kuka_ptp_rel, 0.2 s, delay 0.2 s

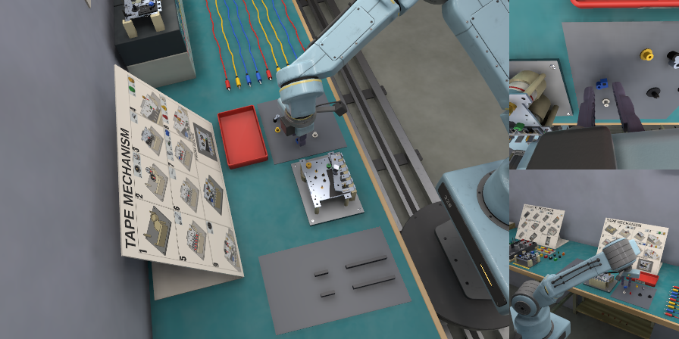R joints -109 -55 -112 106 -80 75 -14, 496 -242 32, 0 0 -100, 23 -97 0, 25. Torso joints 381. Camera 622 276 791, 0 -52 -85, -97 19 -12

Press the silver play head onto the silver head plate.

PTP_REL {A1 -0.01, A2 -0.04, A3 -0.04, A4 0.04, A5 -0.05, A6 -0.07, A7 0.08}
